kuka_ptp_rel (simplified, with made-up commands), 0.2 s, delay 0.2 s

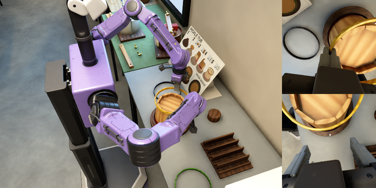R joints 151 61 23 123 -35 -67 -40, 414 -224 186, -2 36 -93, 100 5 0, 93. L joints 126 5 55 92 -30 -75 50, 461 -23 185, 0 0 -100, -60 -80 0, 5. Torso joints 805. Base. Camera 101 -835 1084, 13 67 -73, 97 -24 -5

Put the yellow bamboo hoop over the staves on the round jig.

R: PTP_REL {A1 -0.07, A2 -0.11, A3 0.08, A4 -0.02, A5 0.03, A6 0.06, A7 0.03}
L: PTP_REL {A1 -0.57, A2 -0.05, A3 -0.62, A4 0.50, A5 -1.04, A6 1.32, A7 -0.15}
L: GRIP(0.0)
